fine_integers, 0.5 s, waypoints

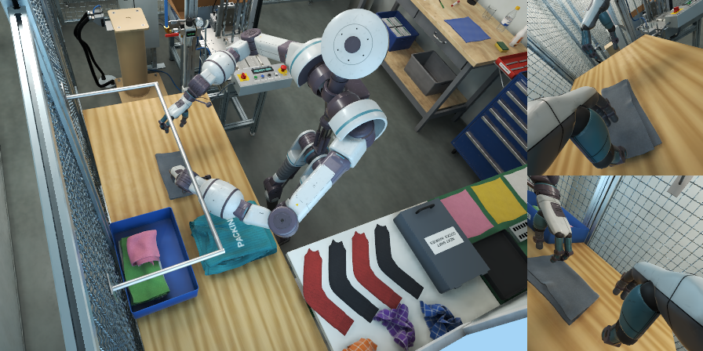R 612 -338 147, 17 4 -98, 95 26 18, 71, tips 21 13 154, 30 103 154, 5 104 155. L 663 -45 66, 0 0 -100, -14 99 0, 54, tips 22 -21 153, 30 -95 155, 6 -95 155. Base. Camera 949 876 1669, -36 -44 -82, -90 39 19
61159,-33797,14665,18295,24066,2141,7068,2119,1253,15358,3008,10344,15445,545,10377,15453,66343,-4477,6575,2216,-31328,-77,5401,2169,-2067,15296,2984,-9479,15460,579,-9537,15461,0,0,0

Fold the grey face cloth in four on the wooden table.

61228,-37276,16079,17837,23927,2870,7081,2126,1184,15315,3004,10327,15523,548,10382,15448,65578,-4722,5904,319,-31388,-111,5437,2180,-2038,15297,2978,-9493,15424,564,-9559,15386,-6,9,1
